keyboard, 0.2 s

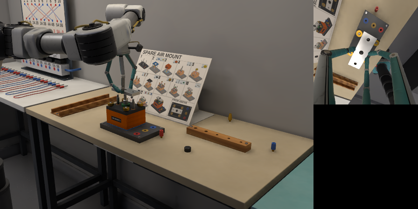R -141 367 1320, 2 100 1, -71 2 -71, 32, tips 0 -42 199, 11 8 196, -7 9 196. Base. Camera 532, 0 31 95, 100 1 0

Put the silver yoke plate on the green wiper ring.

> a1 f5 x15
